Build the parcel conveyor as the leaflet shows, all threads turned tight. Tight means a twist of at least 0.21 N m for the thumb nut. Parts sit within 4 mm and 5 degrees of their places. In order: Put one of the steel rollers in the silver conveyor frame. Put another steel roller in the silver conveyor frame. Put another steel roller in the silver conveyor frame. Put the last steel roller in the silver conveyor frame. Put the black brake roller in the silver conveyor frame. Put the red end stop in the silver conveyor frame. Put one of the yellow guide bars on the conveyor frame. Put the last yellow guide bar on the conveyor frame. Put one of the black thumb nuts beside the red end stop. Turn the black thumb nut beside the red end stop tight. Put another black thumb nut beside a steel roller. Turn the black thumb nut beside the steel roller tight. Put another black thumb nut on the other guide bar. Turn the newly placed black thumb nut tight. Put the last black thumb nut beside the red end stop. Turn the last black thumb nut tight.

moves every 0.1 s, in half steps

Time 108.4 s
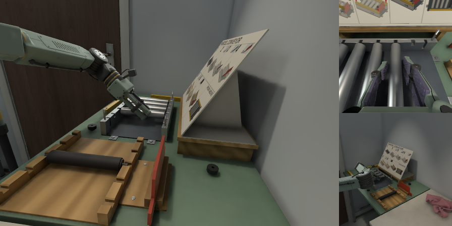C521 R481554396575566494491501400039e401498318

R500494500
R499484498
R497466490
R494452481
R486454456e455470470
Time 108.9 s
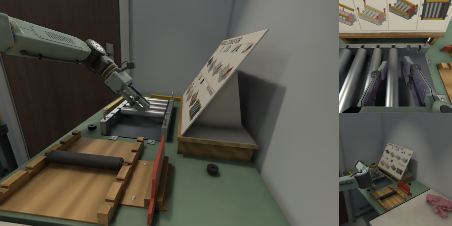C521 R480546393575566494491501400039e398495316

R480464431
R472478406
R466490395
R465496391
R464496388e382504448
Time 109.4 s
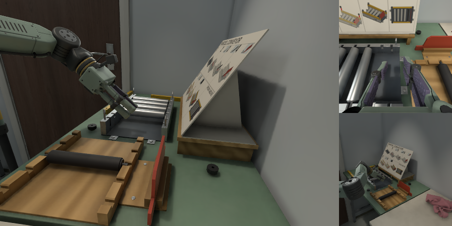C521 R471542366575566494491501400039e374494300

R464496390
R464498390
R464498390
R465498391e390512485
R471504409e412512493
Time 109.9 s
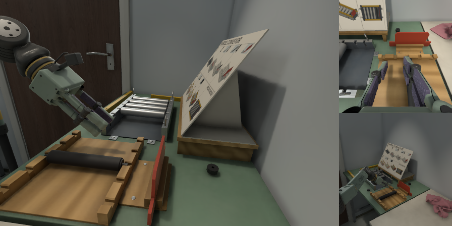C521 R461541337575566494491501400039e342497292

R476512424e432514497
R485516452e460512498
R492516475
R498510492
hold
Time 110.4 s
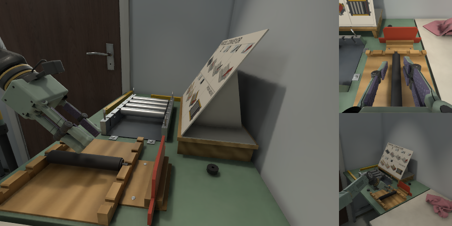C521 R458544328575566494491501400039e332500291

hold
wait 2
R502518499
R501538497
R502554499
R500560500499500498500
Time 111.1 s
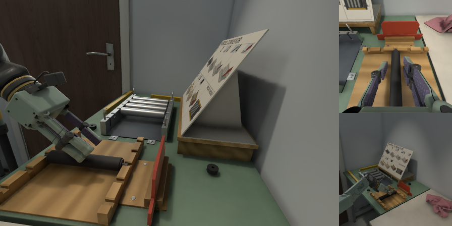C521 R458551327574566493491501400039e332505290

R500546500
R500526500e506514500
R500510500
hold
hold
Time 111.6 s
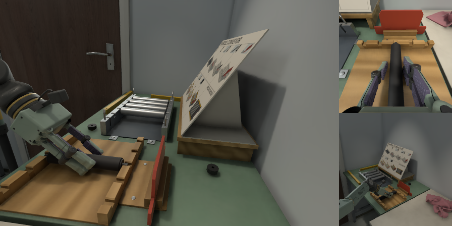C521 R458558327575566493491500400039e333509290

R500500500500500500479
hold
hold
hold
hold
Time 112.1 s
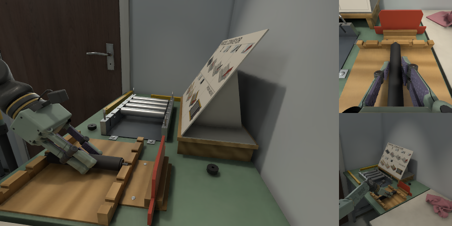C521 R458558327575566493491500400030e333510290

hold
hold
hold
hold
hold
R500494500
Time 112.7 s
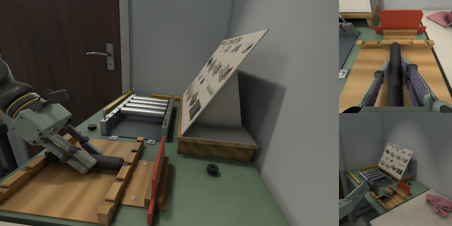C521 R458558327575566493491500400029e333509290

R501484502
R502464506501500504500
R504450511501500508500
R509446529501500516500
R517450545502500525500
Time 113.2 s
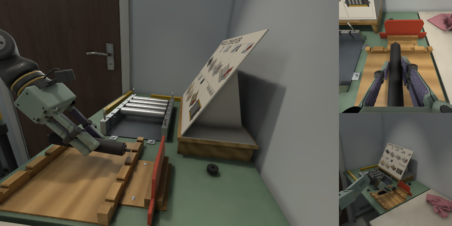C521 R460548332569573494490501400029e337500291

R523460564502500533500
R527470577504500539500e617452530
R528476581503500537500e624480534
R529478583502500531500e615488537
R529484583e598510531
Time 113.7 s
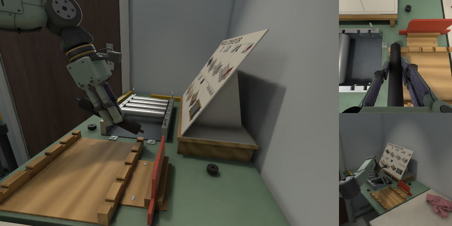C521 R467541351544590496490500401029e367488299

R530490581499500498500e573514525
R531498578499500477500e544506519
R533500578497500463500
R531504576497500459500
R530510574498498461500
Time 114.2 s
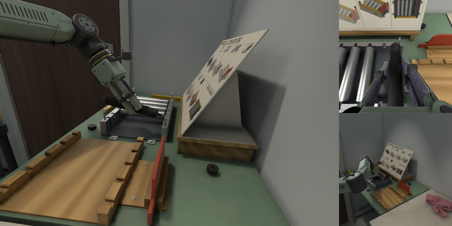C521 R476541374564576493490500401029e382490306

R523520558498498467500
R515530541498500475500
R507530523500500487500
R503524510
R499514503
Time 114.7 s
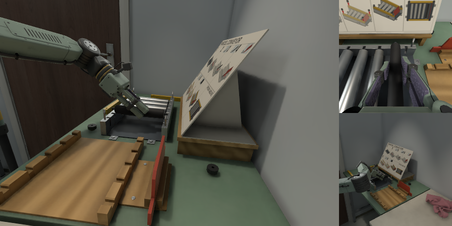C521 R480548382575566493490501401029e389494309

R498504501499500498500
hold
hold
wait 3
R500500500
R500504500500498500500
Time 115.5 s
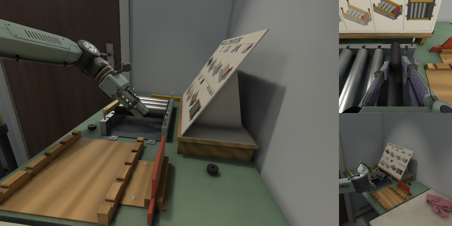C521 R480548382575565493490500400029e390495309

R498506501
R498508501
R498508501
R500508500
R500508500
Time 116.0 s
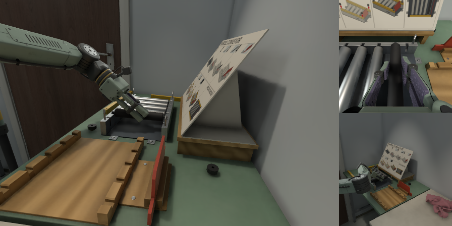C521 R480551382575566493491500400029e390497309

R500508500
R500508500
R498508501
R498510501
R498508501
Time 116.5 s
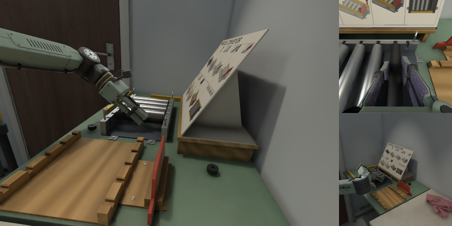C521 R479553382575566493491500400029e390498308

R500506500
hold
hold
R500500500501500502510
hold
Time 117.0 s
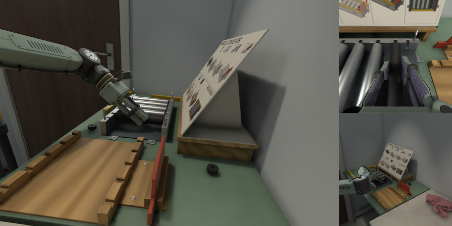C521 R480554382575566493491501400031e390499308

hold
hold
hold
hold
R500492500
R499480498
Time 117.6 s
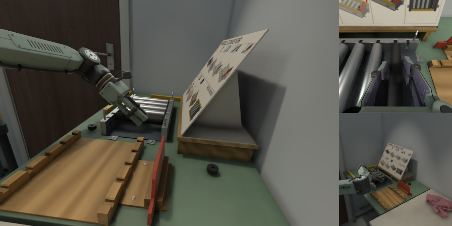C521 R480553382575566494491501400039e390498308

R502464493500504500500
R505452484500512500479e496468508
R512450467500526500500e502464514
R518460450500538500500e511470520
R523474436500548500500e521478525
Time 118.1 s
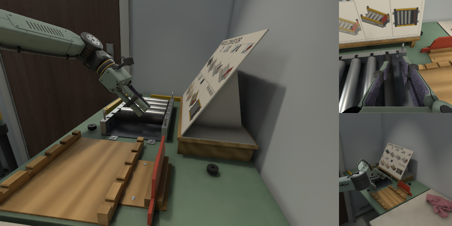C521 R482542375572566481473501404027e390491311

R526482424500556500500e531490530
R525486422500560500500e540518527
R527488420501560502500e543524530
R525490422499560503500e538504534
R524488423498560501500e534486541
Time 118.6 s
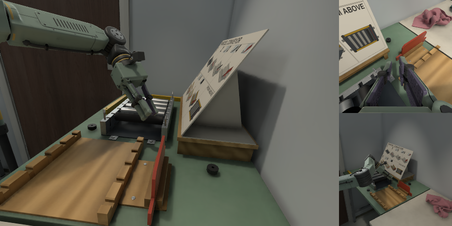C521 R489538354551567446427501432018e399492318

R524486425498560501500e535490543
R525488422500560500500
R524488425500558500500
R524488425498558501500
R524488429498556501500
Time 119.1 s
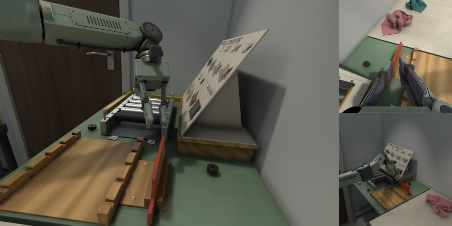C521 R495534333514568428402500481018e410493330

R520492439500548500500
R516492453500536500500
R510496472498520501500
R505500488497508499500
hold
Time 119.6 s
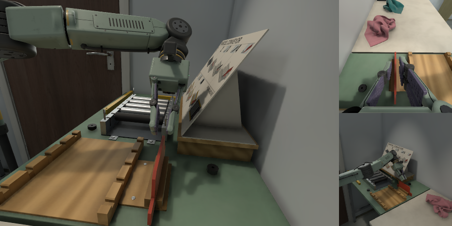C521 R499533323493568427400500510018e417496341

R500500500
hold
hold
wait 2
R500510494
R500522487
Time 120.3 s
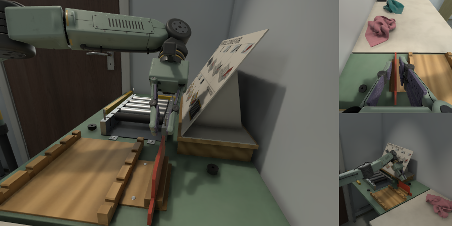C521 R499533323494567426400500509018e417496340

R499538484
R500546485e497506490
R499548490e498504492
R499540496
R500528500
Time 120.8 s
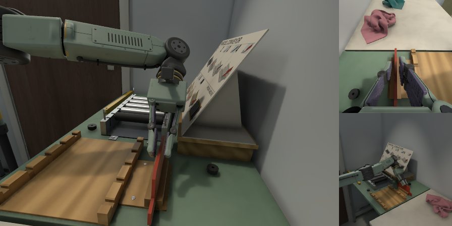C521 R498544319493567426400500509018e416499338

R500514500
hold
R500500500
R500500500499500498482
hold
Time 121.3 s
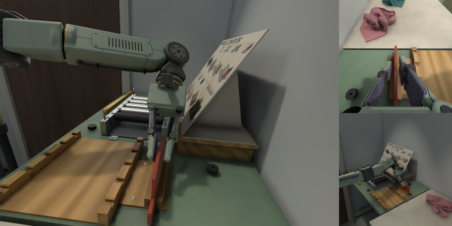C521 R498546319494567426400501509018e416500337

hold
hold
hold
hold
hold
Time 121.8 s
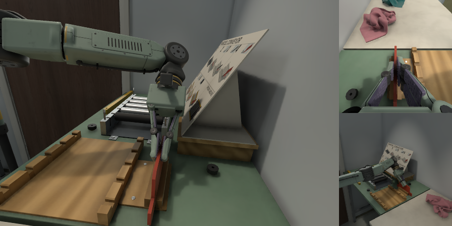C521 R498546319494567426400501509006e416500337

hold
hold
hold
R501492502
R501482502
R501458502
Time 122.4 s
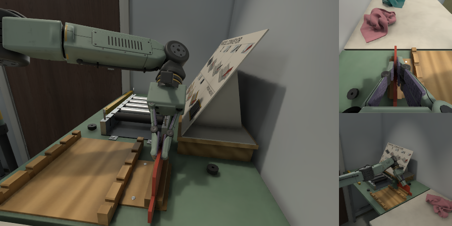C521 R498545319494567426400501509006e416499338

R497440505500496500500
R492432515500486500500
R488438527500476500500
R484454541500464500500
R479470551500456500500
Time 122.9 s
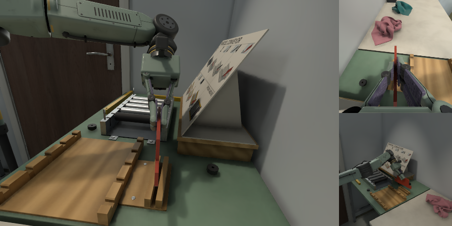C521 R496530325507567426400501491006e410489333

R476476556500452500500
R475478559501450502500
R475480559501450502500
R477482558501450502500e457496459
R477482558501452502500e464516455
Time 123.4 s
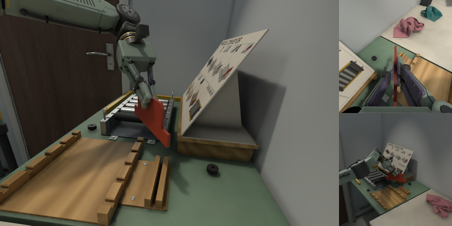C521 R489524341540567437415501447006e396481321

R477482560500450500500e465518457
R477478558500450500500e468526458
R475478560502450499500e470534459
R477480558502450499500
R477480558500450500500
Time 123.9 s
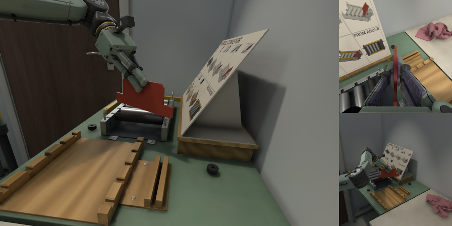C521 R483519357564567462449501414006e387488310

R477480560500450500500
R477486558500452500500
R480508548500458500500
R484532537502468499500
R491558524502480499500
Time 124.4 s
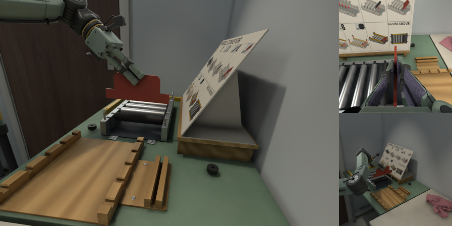C521 R477519371574566490487500401006e381494304

R497572511500492500500
R499560504
R500540500
R500518500
hold
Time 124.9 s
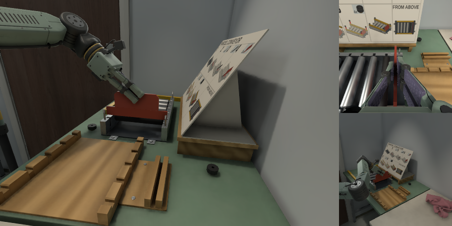C521 R477532372575566493490500400006e382501302

hold
hold
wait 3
R498502501500498500500
R496506501
R498508501502498499500
